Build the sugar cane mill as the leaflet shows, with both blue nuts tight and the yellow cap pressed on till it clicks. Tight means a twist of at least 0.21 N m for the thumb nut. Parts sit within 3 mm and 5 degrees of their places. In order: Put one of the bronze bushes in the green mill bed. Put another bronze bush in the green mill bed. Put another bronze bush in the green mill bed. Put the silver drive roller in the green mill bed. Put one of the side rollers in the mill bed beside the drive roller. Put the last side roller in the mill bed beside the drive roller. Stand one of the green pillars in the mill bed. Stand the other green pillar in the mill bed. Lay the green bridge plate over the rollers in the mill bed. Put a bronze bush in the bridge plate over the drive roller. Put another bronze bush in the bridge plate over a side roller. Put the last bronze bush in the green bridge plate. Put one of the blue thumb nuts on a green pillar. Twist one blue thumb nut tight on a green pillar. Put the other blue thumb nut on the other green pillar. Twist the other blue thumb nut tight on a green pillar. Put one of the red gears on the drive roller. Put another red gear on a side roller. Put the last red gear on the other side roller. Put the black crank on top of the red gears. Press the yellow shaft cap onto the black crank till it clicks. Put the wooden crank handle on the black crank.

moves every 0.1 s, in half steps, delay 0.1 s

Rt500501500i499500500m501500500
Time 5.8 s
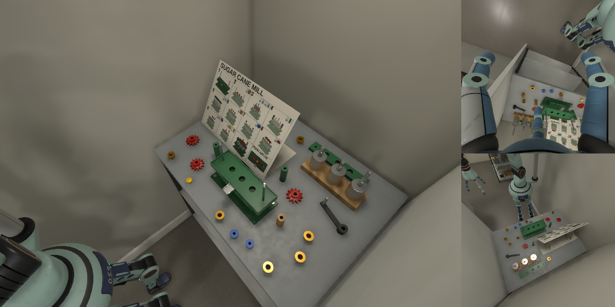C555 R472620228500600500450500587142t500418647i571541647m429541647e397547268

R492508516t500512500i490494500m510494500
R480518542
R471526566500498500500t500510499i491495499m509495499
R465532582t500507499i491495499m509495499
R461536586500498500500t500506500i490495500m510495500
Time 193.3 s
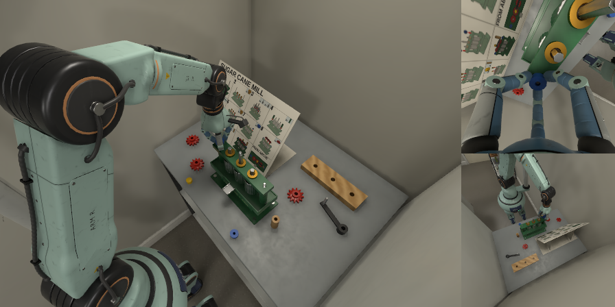C555 R483654374501600500422500437023t500480645i517509645m483509645e450545309

R500500500
hold
R500500500500514500500t500511495i488491494m512492494
R500500498500558500500
R500500498500598500500
R500502498498614500500t500513494i485491492m514491492
R500502498498616500500t500515493i483490491m516490491
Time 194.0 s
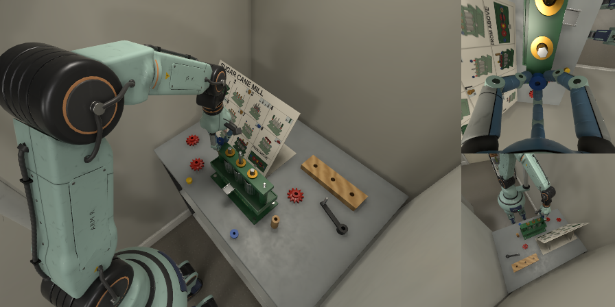C555 R483654374501600500401501483024t500480645i518509646m483509646e450545308

R498500498500614500500t500517492i481489489m519488489
R498500498500616500500i481488489
R498500498500616502500
R498500498500616502500
R498500498500616500500
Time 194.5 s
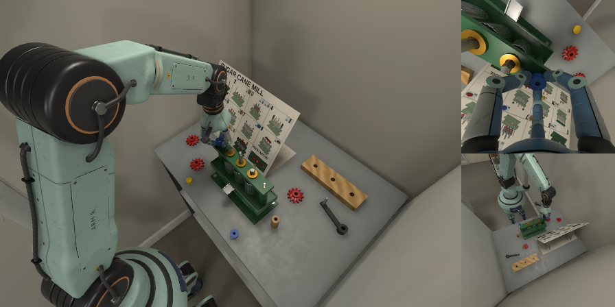C555 R483654374500600499439500579023t500480645i517509645m483509646e450546309

R496502498500616500500
R496500498500616500500
R496500498500616502500
R496502500500616502500
R496500500500616502500
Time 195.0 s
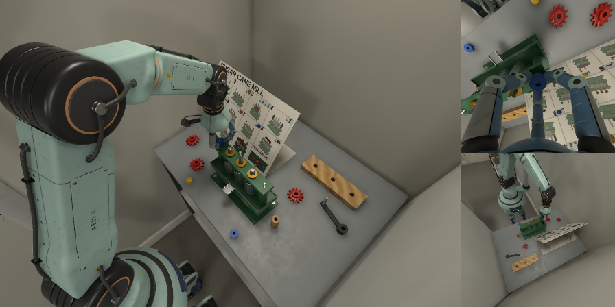C555 R483654374500600500532500595023t500481645i517509645m482509646e450545309

R496500500500616502500
R496502500500616500500
R498500502500616500500
R498500502500614502500
R498502502500616502500
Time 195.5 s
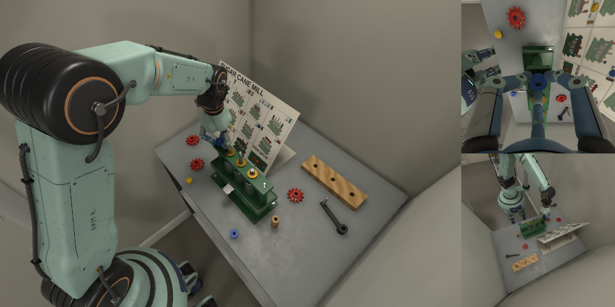C555 R483654374500600500600500505023t500481645i517510646m483510646e450545309

R498502502500618500500
R498500502500616500500
R500500502500616500500
R500502502500614500500
R500500500500616500500
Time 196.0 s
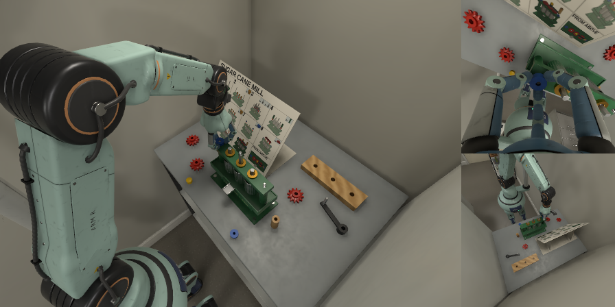C555 R483654374500600500550500414023t500481645i517509646m483510646e450545309

R500500500500618500500
R500502500500602500500
R500502500500558500500
hold
Rt500515492i481489489m518487489
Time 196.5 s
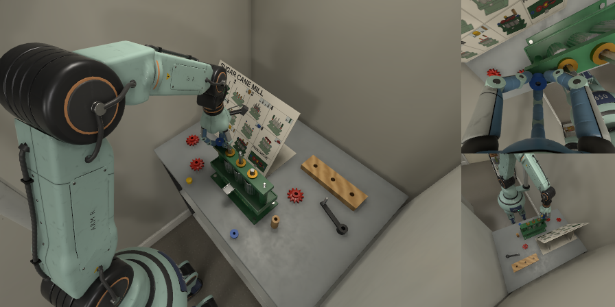C555 R483654374500600500472500404023t500481645i517509646m483510646e450545309

Rt500515493i482489490m517488490
Rt500510496i488492494m512492494
Rt500503499i497498499m503498499
Rt500499500i501501500m499501500
Rt500497500i503502500m497502500
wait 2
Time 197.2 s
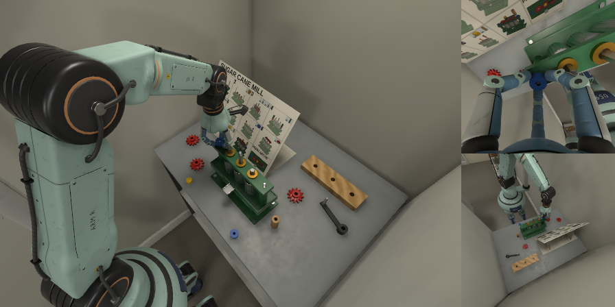C555 R483654374500600500472500404028t500478646i519510646m481511646e450545309

R500500500
hold
R500498500500486500500i502501501
R500494500500444500500i503501501
R500490500500406500500
R500488502500390500500t500499500i502501500m499501500
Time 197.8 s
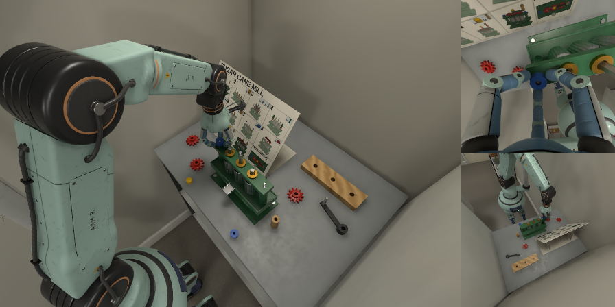C555 R483653374501600500501500400031t500477646i521511646m480511646e450545309

R498490502500388500500t500498500i501501500
R498494500500388500500t500498501m498501501
R500498500500390500500i500501500
R500500500500390500500
R500500500500388500500
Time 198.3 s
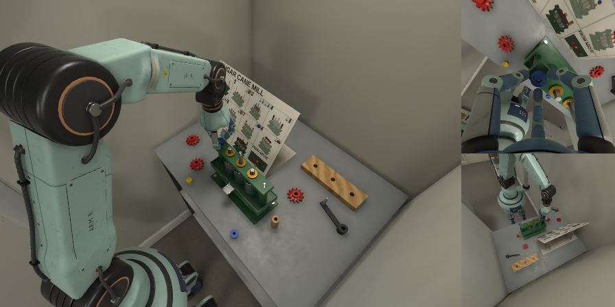C555 R483652374500600500587500451035t500475647i522512647m478513647e449545308

R500500500500386500500
R500500500500388500500
R500500500498388498500
R500500500498386498500
R500500500500388500500
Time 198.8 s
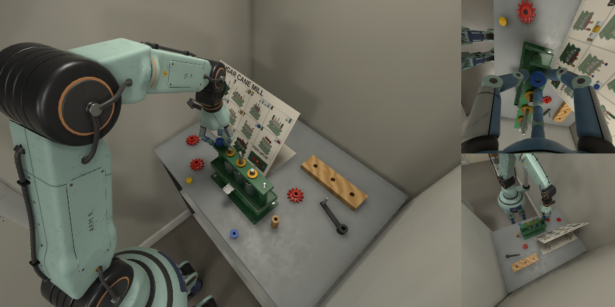C555 R483651374501600500585499552035t500475647i522513647m478513647e449545308

R500500500500388500500
R500500500500388500500
R498500500498388500500
R500500500498388500500
R500498500500388500500
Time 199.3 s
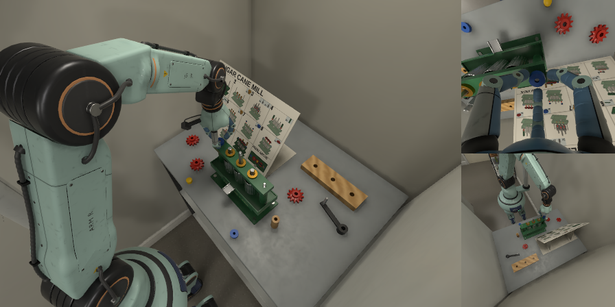C555 R483651374500600500496500600035t500475647i522513647m478513647e449545308

R500498500500388500500
R500500500500388498500
R500500500500388498500
R498500500500388500500
R498500500500388500500
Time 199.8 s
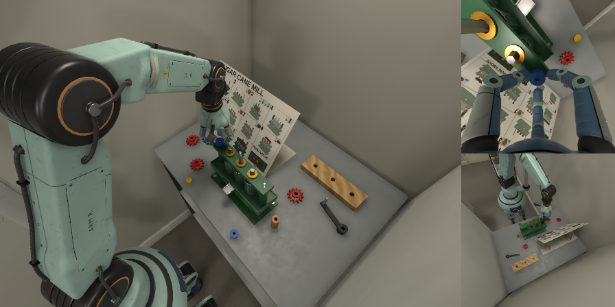C555 R483651374500600500411500546035t500475647i522513647m478513647e449545308

R500502500500388500500
R500506500500388500500
R502510498500388498500t500505500i496498500m505498500
R502510498500388498500
R500508498500402500500t500504500i496498500m504498500
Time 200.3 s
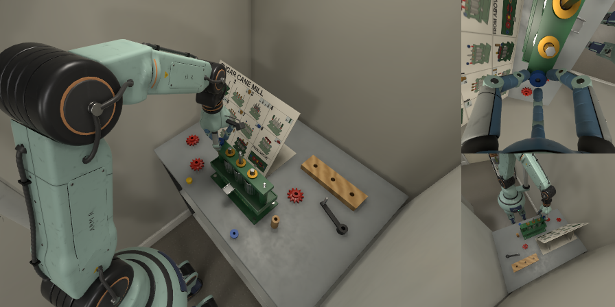C555 R483653374500600500417500445031t500477647i521512647m480512647e449545308

R500506500500444500500t500503498i497498498m504498498
Rt500507497i492495496m508495496
R498500500500498500500t500508496i491494495m510494495
Rt500507497i493495496m507495496
R500500500500514500500i492495496m507496496
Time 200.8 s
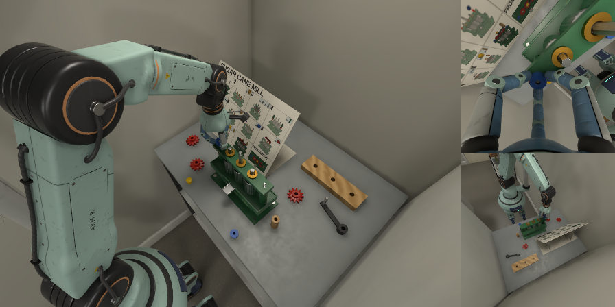C555 R483654374500600500441500419025t500479646i518511646m484510646e450545308

R500500500500552500500t500508497i492494496m508495496
R500500500500588500500t500509496i490494495m508494495
R500500500500602500500m509493495
R500500500500604500500t500511495i487494494m511492494
R500498500500604500500t500513494i485492492m513491492
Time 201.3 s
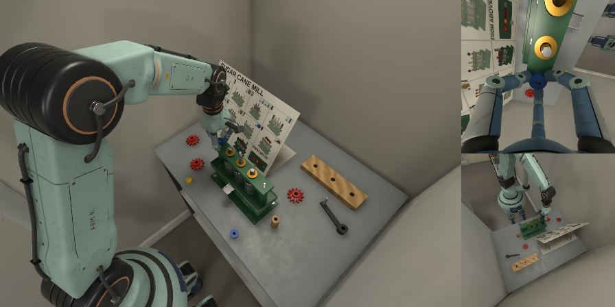C555 R483654374500600500404500472024t500479646i518510645m484510645e450545309

R498498498500606502500t500514493i483491491m515490491
R498500498500606502500
R498498498500604500500
R498498498500604500500m516490491
R498498498500606500500t500515493m516489490
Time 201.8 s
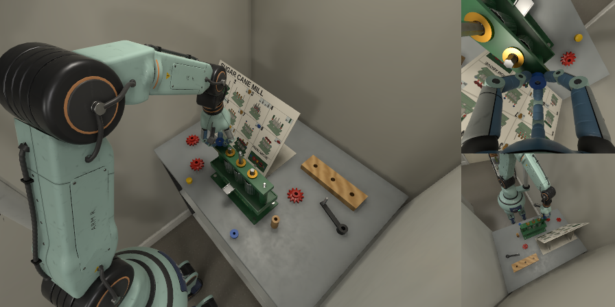C555 R483654374501600500424501565023t500479646i517510645m484510645e450545309

R498498498500606502500
R498498500500604502500
R498498500500604500500i484490491
R496498498500604500500
R496498498502604500500
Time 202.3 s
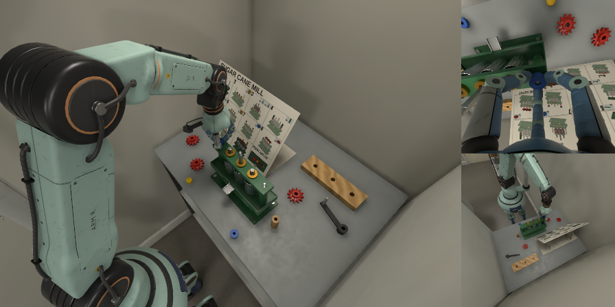C555 R483654374500600500513500599023t500480645i517510645m483509645e450545309

R498498500502606500500
R498498500500606502500
R496498500500604502500
R496498500500604500500t500513494i485489491
R496498500500604500500
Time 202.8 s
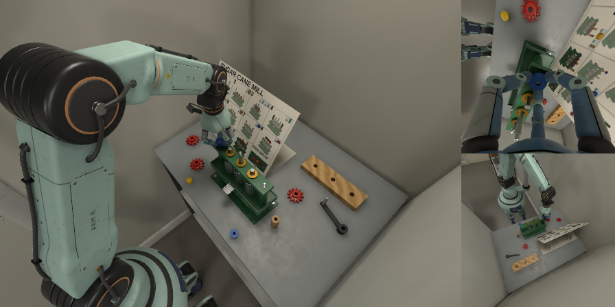C555 R483654374500600500585500552023t500480645i517511645m483510645e450545309

R498498500502604500500
R498498500502606500500
R498498502500606500500
R498498502500606502500
R498498502502606500500
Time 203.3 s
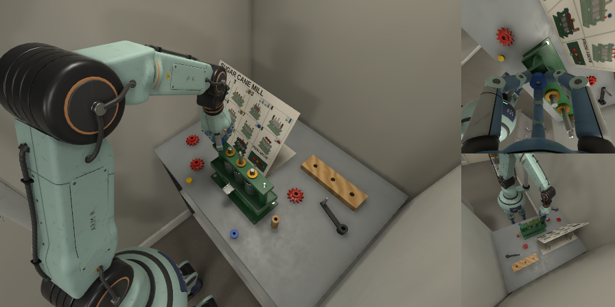C555 R483654374500600499586500449023t500480645i517510645m484510645e450545309

R498498502500604500500
R498498502500604500500
R498498502500604500500
R498498500502606500500
R498498500502592500500i483490491m515488491
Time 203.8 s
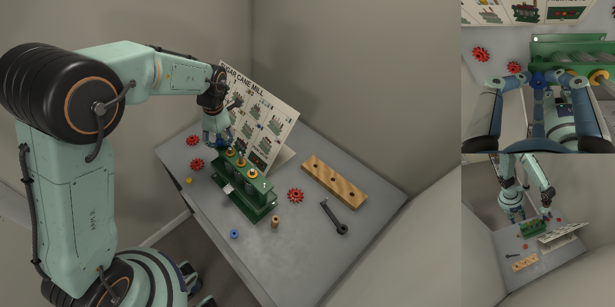C555 R483654374500600500505500400023t500480645i518510645m484510645e450545309

R500498502500552500500
hold
R500498500500502500500t500511495i486493493m510491494
Rt500510496i487493494
Rt500507497i491495496m507494496
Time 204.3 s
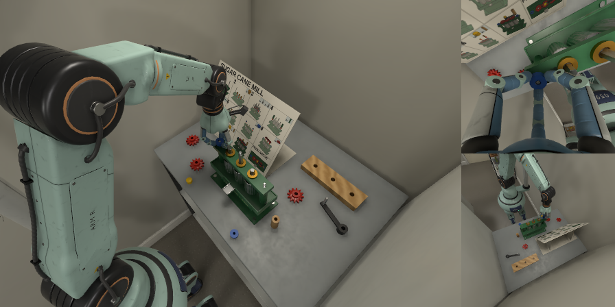C555 R483654374500600500472500404024t500480646i518510645m484510645e450545309

Rt500502499i498499499m502499499
Rt500499500i501500500m499501500
Rt500497500i502501500m498501500
Ri502501500
hold
R500500500500486500500
R500494500500444500500
R500490502500406500500
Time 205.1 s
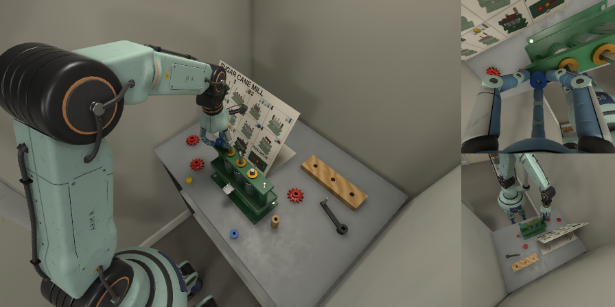C555 R483654374500600500481500402030t500476646i520512646m482511645e450545308

R498488502500390500500
R498490500500388500500t500501500
R500494500500386500500
R500498500500388500500t500499500m498501500
R500500500500388500500i501501500
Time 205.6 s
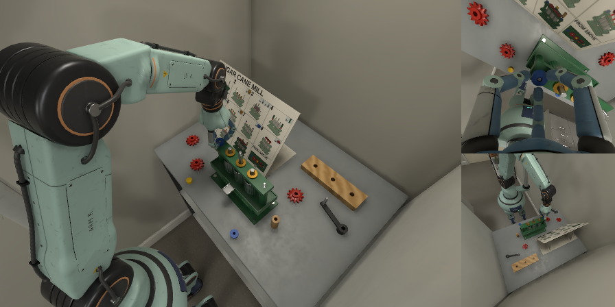C555 R483651374500600500575500434030t500477646i521512646m481511645e449545308

R500502500500390498500t500498501m497501501
R500502500500388498500i501501501
R500500500500388500500m498501501
R500498500500388500500
R500500500500388500500
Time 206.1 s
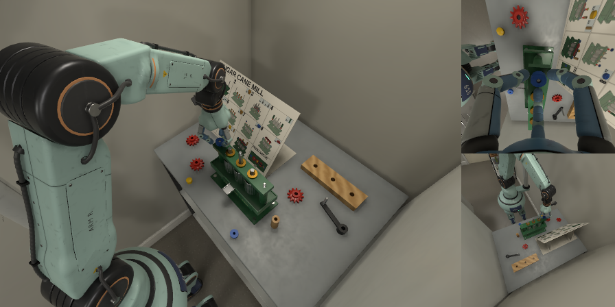C555 R483651374500600500595500533035t500475647i522513647m478513646e449545308

R500500500500388500500
R500500500500388500500
R500500500500388498500
R500500500500386498500
R500500500500386500500
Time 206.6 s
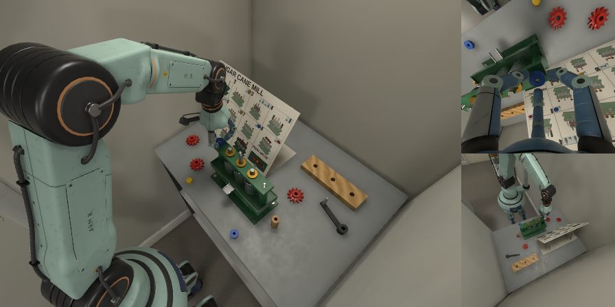C555 R483651374500600501518499598035t500475647i522513647m478513646e449545307

R500500500500388500500
R500500500500388498500
R500500500500388498500
R500500500500388498500
R500500500500388500500
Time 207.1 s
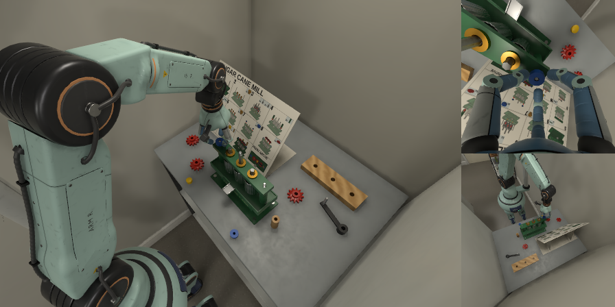C555 R483651374500600500423500564035t500475647i522513647m478513646e449545307

R500500500500388500500
R502502500500388498500
R500506500500388498500
R500508500500388500500t500505500i495497500m504498500
R500510498500388500500
